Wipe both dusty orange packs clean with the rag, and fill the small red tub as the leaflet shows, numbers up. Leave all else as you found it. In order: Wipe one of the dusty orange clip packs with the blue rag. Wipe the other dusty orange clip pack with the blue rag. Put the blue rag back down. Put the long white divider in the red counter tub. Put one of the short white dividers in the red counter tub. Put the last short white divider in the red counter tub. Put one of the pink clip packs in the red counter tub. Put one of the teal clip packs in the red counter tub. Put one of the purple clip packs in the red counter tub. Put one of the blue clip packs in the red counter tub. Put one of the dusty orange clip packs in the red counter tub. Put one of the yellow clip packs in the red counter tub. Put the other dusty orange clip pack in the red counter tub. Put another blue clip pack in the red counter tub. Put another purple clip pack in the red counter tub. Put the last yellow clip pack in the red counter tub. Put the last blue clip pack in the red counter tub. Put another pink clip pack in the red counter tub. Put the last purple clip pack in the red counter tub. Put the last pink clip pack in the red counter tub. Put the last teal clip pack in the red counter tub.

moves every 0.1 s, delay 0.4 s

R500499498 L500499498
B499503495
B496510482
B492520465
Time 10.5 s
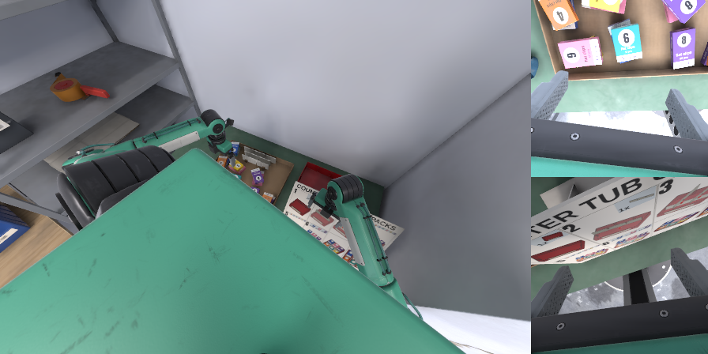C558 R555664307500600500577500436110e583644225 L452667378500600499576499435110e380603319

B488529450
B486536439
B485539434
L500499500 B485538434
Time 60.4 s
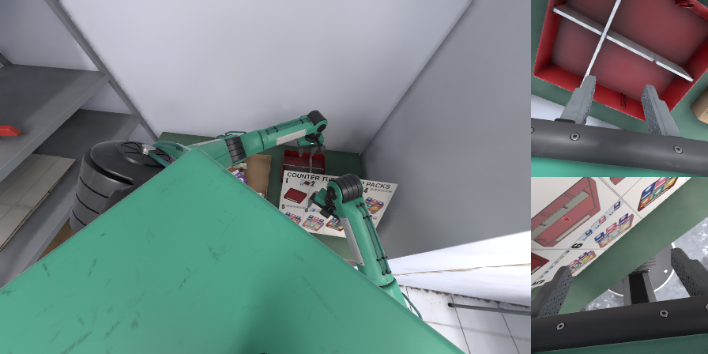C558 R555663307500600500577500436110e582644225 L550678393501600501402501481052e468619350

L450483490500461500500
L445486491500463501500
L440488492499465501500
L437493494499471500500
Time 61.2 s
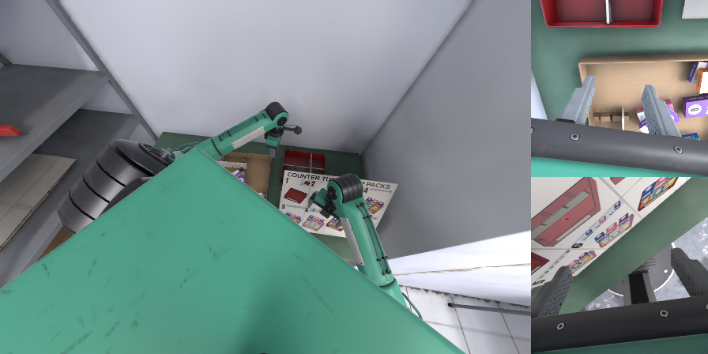C558 R555663307500600500577500436110e582644225 L508665387500600501471501404052e430626340

L439509500500495500500
L439512501500499501500
L440513501500502501500e464481479
L443514502500505501500
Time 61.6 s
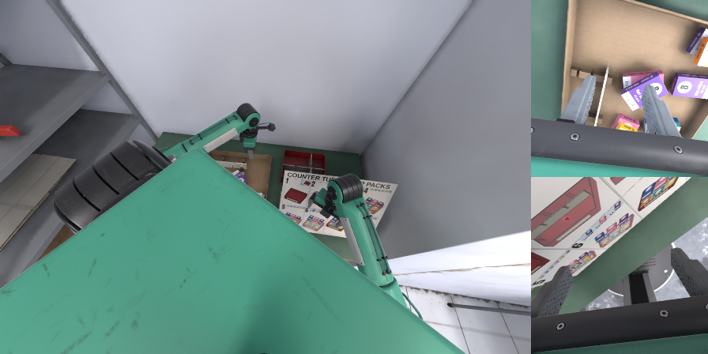C558 R555663307500600500577500436110e582644225 L481666386500600500495500400052e409623331

L448515502500506501500
L459512501500506501500
L471508501500505500500
L485504500
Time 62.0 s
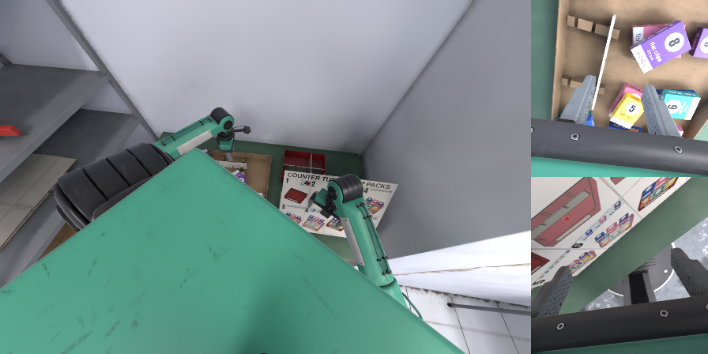C558 R555664307500600500577500436110e583644225 L456672387500600500496500400052e391614322

hold
hold
hold
L504509505501500501466
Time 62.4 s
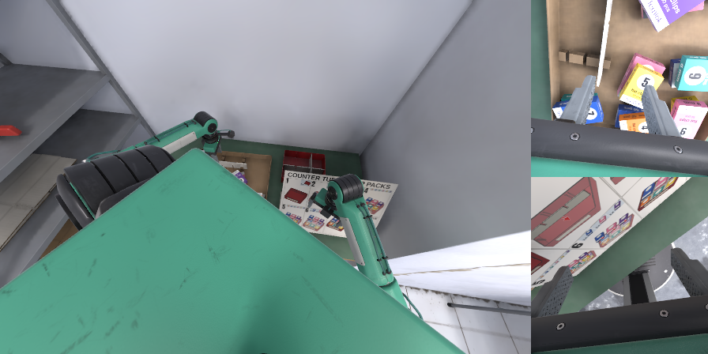C558 R555664308500600500577500436110e583644225 L440677388501600500488500401052e382608316

L507520511
L510529515500500500500
L509532514
L506532509
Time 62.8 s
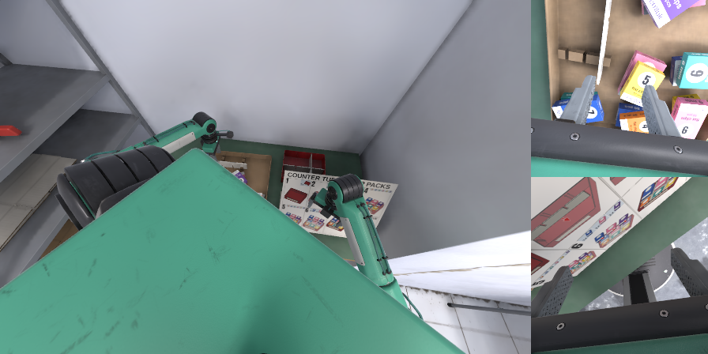C558 R555664308500600500577500436110e583644225 L440678388500600500488500401052e381608315

L502530502
L500527499e513515497
L500523498
L500515498
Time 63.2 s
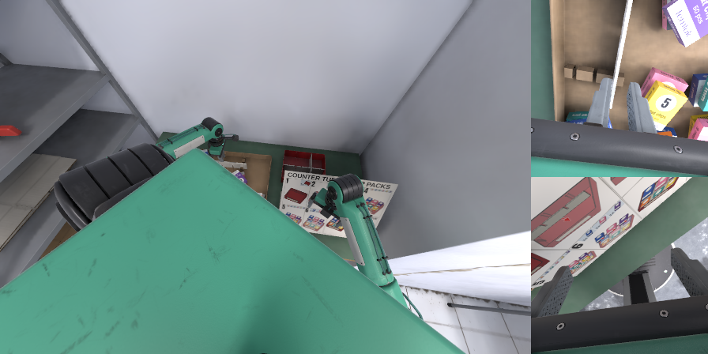C558 R555664307500600500577500436110e583643225 L444691394500600499488499401018e389614320

L500506499
L500500500
hold
L500498499500500500482
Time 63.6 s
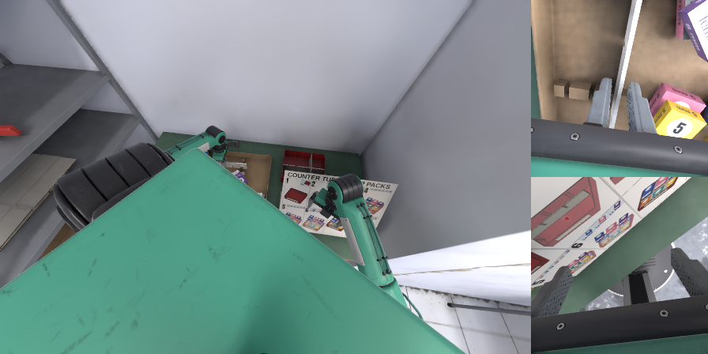C558 R555663307500600500577500436110e583644225 L444702394500600500487500401018e394620319

hold
hold
hold
hold
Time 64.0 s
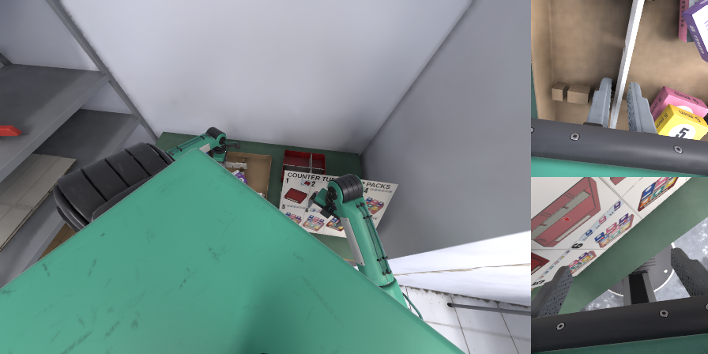C558 R555663307500600500577500436110e583643225 L444703394500600500487500401018e395620319

hold
L500489499
L500477498
L500462498
L501455497
L501459499
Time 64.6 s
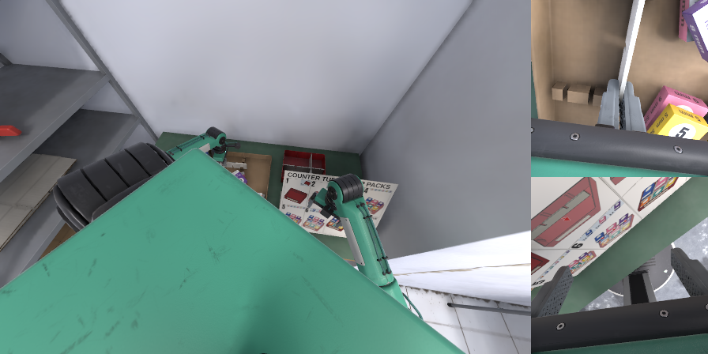C558 R555663307500600500577500436110e583643225 L444703395500600500487500401003e395620319

L500471498
L500484499
hold
hold
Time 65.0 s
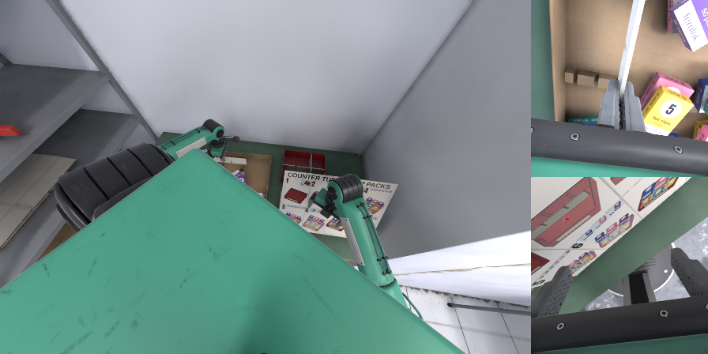C558 R555663307500600500577500436110e583644225 L444689394500600500488500401003e390614320

hold
L510499498501505500500
L523499499501510500500
L539499501500517500500e521511516
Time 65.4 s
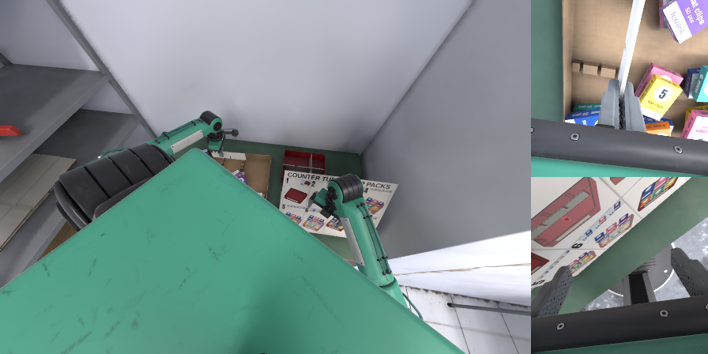C558 R555663307500600500577500436110e583644225 L444681395500600500488500401003e387611321

L551499502500523500500e530514521
L558499502500527500500e535514523
L561499501500528499500e539514524
L561499501500528499500e542514523
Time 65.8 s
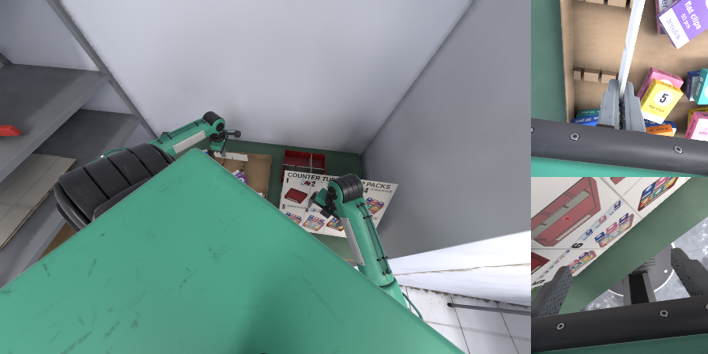C558 R555663307500600500577500436110e583644225 L448682395500600500481500402003e389612323

L562499501500529500500e546512522
L562498501500529500500e548510521
L562499502501529500500
L562499502501528499500
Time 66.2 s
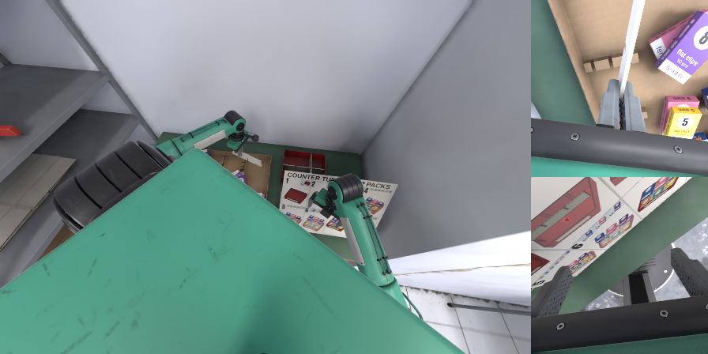C558 R555663307500600500577500436110e583643225 L471682396500600500446500416003e403617332

L561499501500528499500
L562499498500529500500
L561499494500528500500
L559499488500527499500
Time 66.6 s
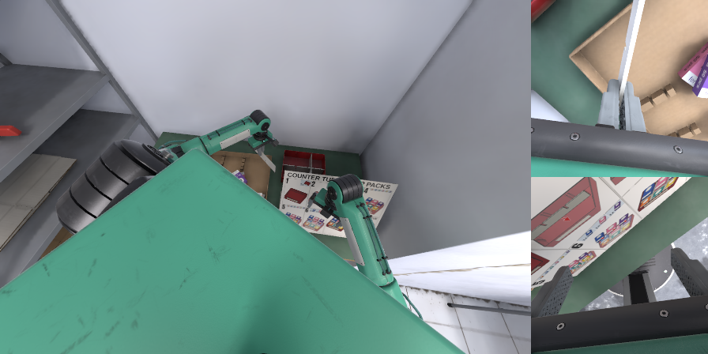C558 R555664307500600500577500436110e582644225 L498682397499600500416499446003e422622341

L554499485501525499500
L541498486501520500500
L528498489500513500500
L513499493500506499500
